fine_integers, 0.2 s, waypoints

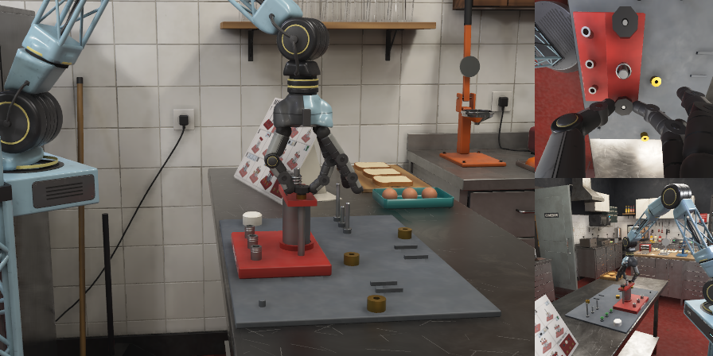R 404 -529 184, 0 0 -100, 81 -58 0, 26, tips 0 -26 176, 30 95 175, 0 23 178, -30 103 173. Base. Camera -505 -1506 465, 63 75 -20, 77 -64 0
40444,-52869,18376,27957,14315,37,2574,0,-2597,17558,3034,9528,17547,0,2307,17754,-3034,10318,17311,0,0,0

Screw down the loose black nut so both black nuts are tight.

40571,-52933,18353,29630,10414,35,1063,0,-425,16758,3034,9436,17617,0,-728,16448,-3034,10362,17226,5,0,3
